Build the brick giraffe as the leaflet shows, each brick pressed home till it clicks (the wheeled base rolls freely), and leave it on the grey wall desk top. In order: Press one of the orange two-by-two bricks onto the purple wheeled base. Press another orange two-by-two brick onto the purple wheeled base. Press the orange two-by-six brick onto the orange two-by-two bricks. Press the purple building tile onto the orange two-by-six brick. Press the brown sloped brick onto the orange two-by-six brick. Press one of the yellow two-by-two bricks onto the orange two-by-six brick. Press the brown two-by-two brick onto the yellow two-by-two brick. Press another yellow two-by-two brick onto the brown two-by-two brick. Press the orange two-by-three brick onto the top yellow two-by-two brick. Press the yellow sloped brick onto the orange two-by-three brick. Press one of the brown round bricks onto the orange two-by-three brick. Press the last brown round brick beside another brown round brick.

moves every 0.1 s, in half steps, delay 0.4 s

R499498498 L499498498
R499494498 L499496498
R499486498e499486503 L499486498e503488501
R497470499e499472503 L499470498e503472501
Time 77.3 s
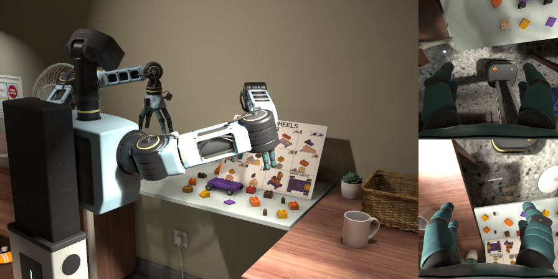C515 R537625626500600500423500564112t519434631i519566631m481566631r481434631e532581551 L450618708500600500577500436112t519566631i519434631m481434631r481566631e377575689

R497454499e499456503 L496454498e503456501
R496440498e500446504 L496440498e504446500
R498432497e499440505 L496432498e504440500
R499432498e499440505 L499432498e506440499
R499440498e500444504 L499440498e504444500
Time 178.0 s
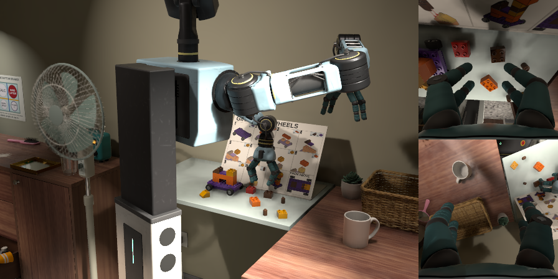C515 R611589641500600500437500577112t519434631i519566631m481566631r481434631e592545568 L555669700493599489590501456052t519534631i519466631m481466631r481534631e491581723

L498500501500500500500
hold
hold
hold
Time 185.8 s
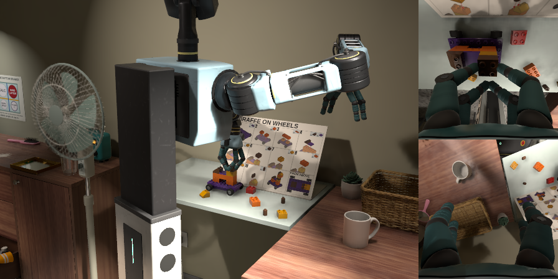C515 R611589641500600500437500577112t519434631i519566631m481566631r481434631e592545568 L522658712492600494584503447026t519520629i519478631m481496631r481507630e460570737

L498498499t500503500i500497500r500514500
Lt500497500
Lm500497500
hold
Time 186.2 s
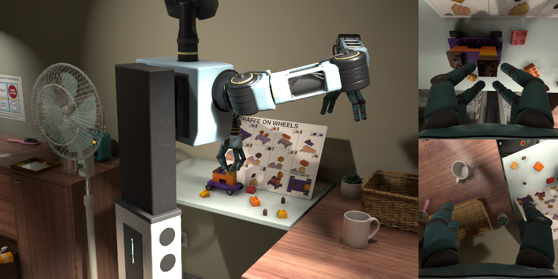C515 R611589641500600500437500577112t519434631i519566631m481566631r481434631e592545568 L522658713492599493584503447047t519532631i519469631m481482631r481520631e460570737

L498496499
L498490499
L498482499
L499478498
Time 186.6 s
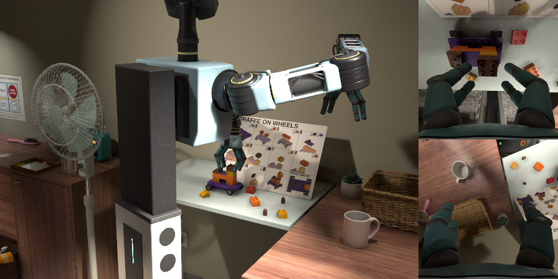C515 R611589641500600500437500577112t519434631i519566631m481566631r481434631e592545568 L522658712492599493584503447053t519534631i519465631m481467631r481533631e460570737

L499480498
L505474490498498501500
L516460475498492501500
L535454448496482501500
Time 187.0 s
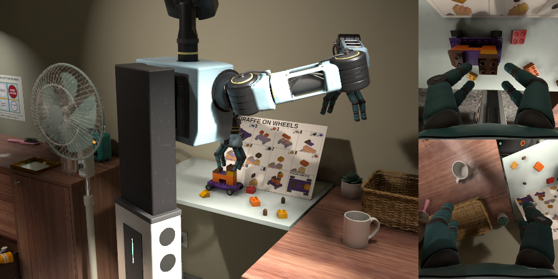C515 R611589641500600500437500577112t519434631i519566631m481566631r481434631e592545568 L522656712493600494584503447053t519534631i519465631m481466631r481534631e460570738

L558460419494472502500
L574478395492466502500e592504480
L584498382490462503500e606516469
L587516377490460501500e607524461
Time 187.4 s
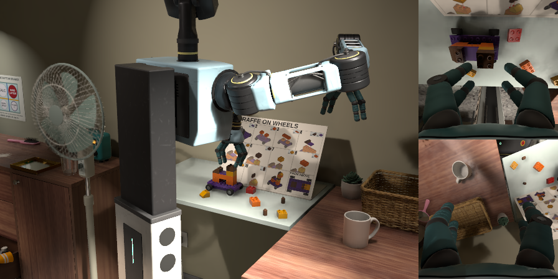C515 R611589641500600500437500577112t519434631i519566631m481566631r481434631e592545568 L523652710493599493586503449053t519534631i519465631m481466631r481534631e460568738

L585530377490460501500
L586542379489460499500
L582552380491462498500
L581560383491464496500
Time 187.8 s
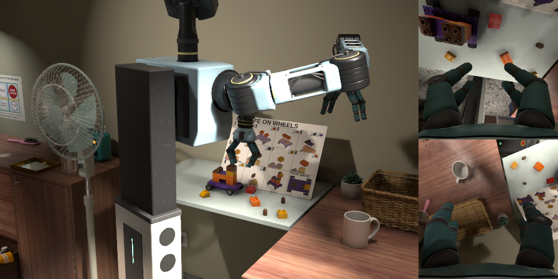C515 R611589641500600500437500577112t519434631i519566631m481566631r481434631e592545568 L535648694493599487594503465053t519534631i519465631m481466631r481534631e472568735

L577566386493466496500
L575568393493470496500
L567566401494474495500
L557558417494482495500
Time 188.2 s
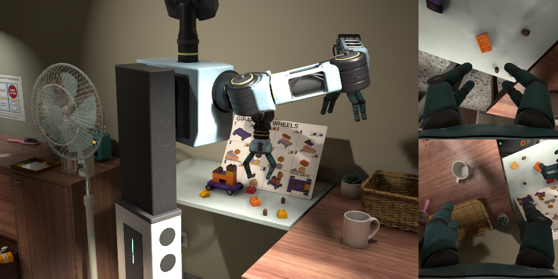C515 R611589641500600500437500577112t519434631i519566631m481566631r481434631e592546568 L549655674495598481599503486053t519534631i519465631m481466631r481534631e489575726

L544544435496488495500
L529530456499492496500
L517516474
L507508488
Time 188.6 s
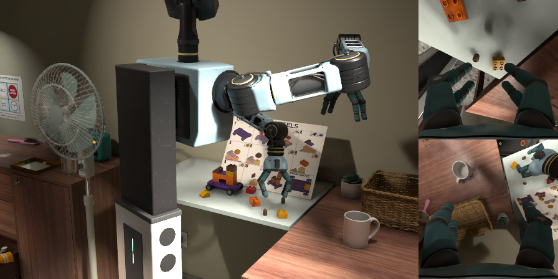C515 R611589641500600500437500577112t519434631i519566631m481566631r481434631e592546568 L561666657499597477600502503053t519534631i519465631m481466631r481534631e502584712

L503504495
hold
L498500501
hold
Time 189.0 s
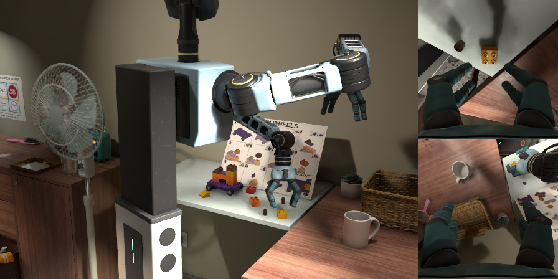C515 R611589641500600500437500577112t519434631i519566631m481566631r481434631e592546568 L567671649501597476600501507053t519534631i519465631m481466631r481534631e506589702

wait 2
L496510501499500498500t500495500i500505500m500505500r500495500
L496522501
L496536501t500495500i500505500m500505500r500495500
L496538501t500495500i500505500m500505500r500495500
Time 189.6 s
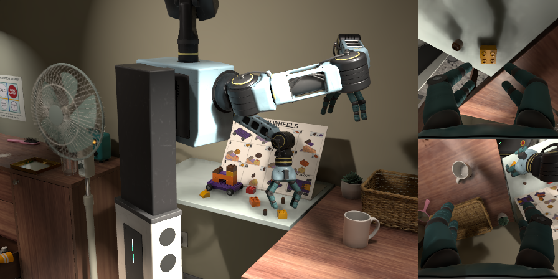C515 R611589641500600500437500577112t519434631i519566631m481566631r481434631e592546568 L567671649501597476600500507053t519534631i519465631m481466631r481534631e507589701

L496534501t500495500i500505500m500505500r500495500
L496524501t500495500i500505500m500505500r500495500
Lt500496500i500505500m500505500r500495500
Lt500496500i500505500m500506500r500495500
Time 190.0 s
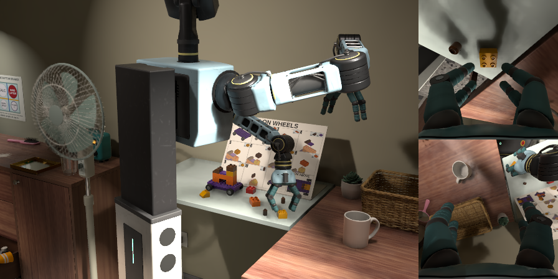C515 R611589641500600500437500577112t519434631i519566631m481566631r481434631e592546568 L567675649502597476600500507043t519529631i519470631m481471631r481529631e506591700

Lt500496500i500505500m500505500r500495500
L498500501t500496500i500502500m500505500r500495500
Lt500501500i500499500m500505500r500495500
Lm500505500r500495500
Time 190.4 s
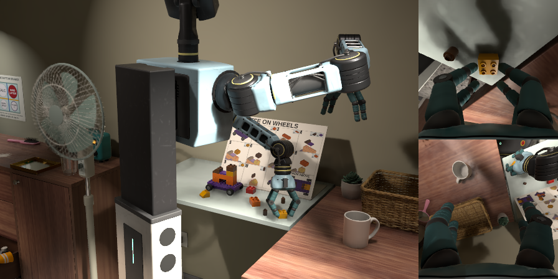C515 R611589641500600500437500577112t519434631i519566631m481566631r481434631e592546568 L567679649502597476600500507031t519523631i519476631m481477631r481523631e506593698

Lm500505500r500495500
Li500501500m500505500r500495500
Lm500505500r500495500
Lm500505500r500495500
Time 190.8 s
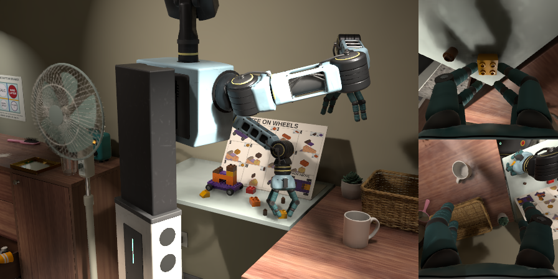C515 R611589641500600500437500577112t519434631i519566631m481566631r481434631e592546568 L567679649502597476600500507030t519522631i519476631m481483631r481518631e506593698

Lm500505500r500495500
Lm500505500r500495500
Lm500506500r500495500
Lt500496499i500508498m500507497r500494497
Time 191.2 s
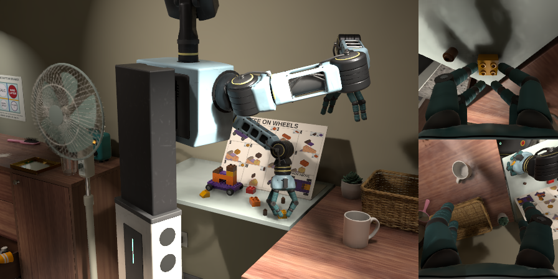C515 R611589641500600500437500577112t519434631i519566631m481566631r481434631e592546568 L567679649502597476600500507031t519523631i519476631m481488631r481512631e506593698

L496496501t500485495i500524491m500521488r500480488
L496490501500502500500t500475489i500537481m500532476r500468477
L489478512500506500500t500473487i500539477m500534472r500465473
L475462530500510500500t500474488m500534473r500466474
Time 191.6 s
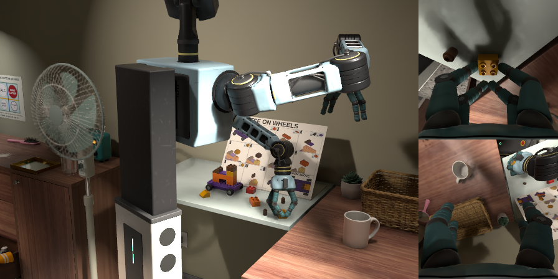C515 R611589641500600500437500577112t519434631i519566631m481566631r481434631e592546568 L567679649502597476600500507031t519523631i519476631m481493632r481507631e506593698

L458446556500518500500
L442434579500524500500
L428426598500530500500
L419424609500534500500
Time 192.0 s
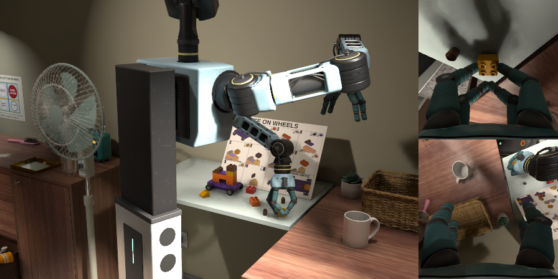C515 R611589641500600500437500577112t519434631i519566631m481566631r481434631e592546568 L566678650501597476600500505025t519520630i519479631m481496630r481505630e506593699

L416426612498534501500
L414428614499534502500
L413430617499534502500e409442572
L413432617501534502500e404444563
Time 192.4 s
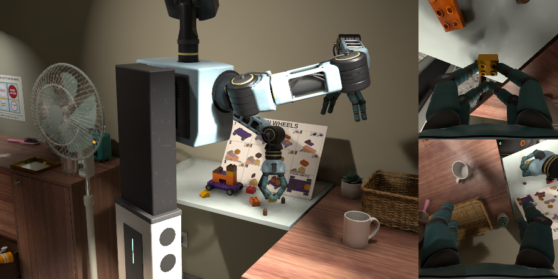C515 R611589641500600500437500577112t519434631i519566631m481566631r481434631e592546568 L557667663499597476600499493025t519520630i519479631m481496630r481505630e500586713

L411434617501534502500
L411438617501534502500
L414444614501534504500
L419454607499532504500
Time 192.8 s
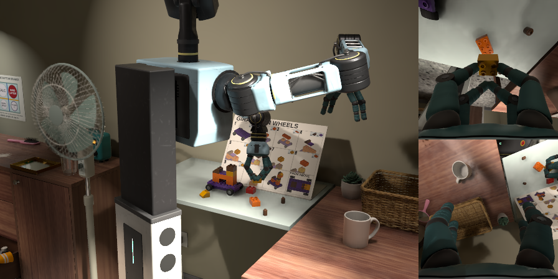C515 R611589641500600500437500577112t519434631i519566631m481566631r481434631e592546568 L544656682495597476597498474025t519520630i519479631m481496630r481505630e485578728

L431470593501526502500
L446488572501520502500
L462502548501514502500
L479508527
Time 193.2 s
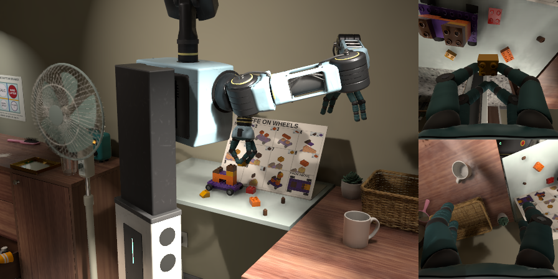C515 R611589641500600500437500577112t519434631i519566631m481566631r481434631e592546568 L531646701491597478590499457025t519520630i519479631m481496630r481505630e468570736

hold
L497504503
hold
L498500499
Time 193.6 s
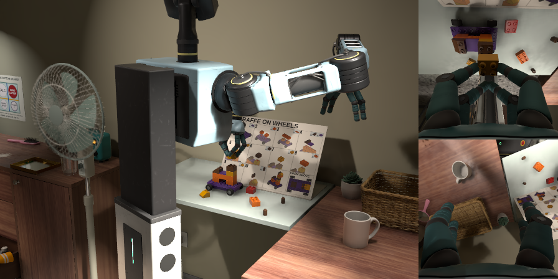C515 R611589641500600500437500577112t519434631i519566631m481566631r481434631e592546568 L522644712488597479585499447025t519520630i519479631m481496630r481505630e458568738

hold
hold
L499510496502502501500
L499518496503504503500
L499524496
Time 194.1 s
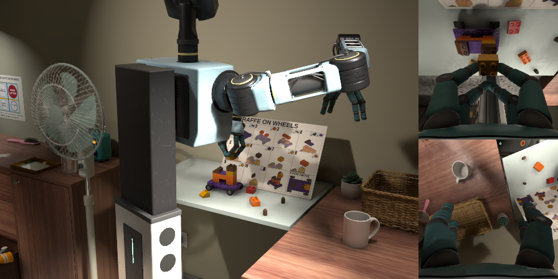C515 R611589641500600500437500577112t519434631i519566631m481566631r481434631e592546568 L522645713487597479584500446025t519520630i519479631m481496630r481505630e457568738

L497520497
L498514499
hold
hold
hold
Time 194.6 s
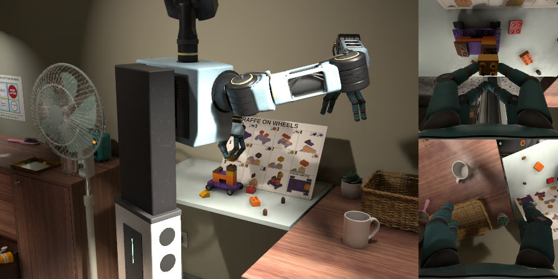C515 R611589641500600500437500577112t519434631i519566631m481566631r481434631e592546568 L522647713486597481584501445025t519520630i519479631m481496630r481505630e458569738

hold
L499504498
L499510498501498502500t500476490i500539477
L499512498
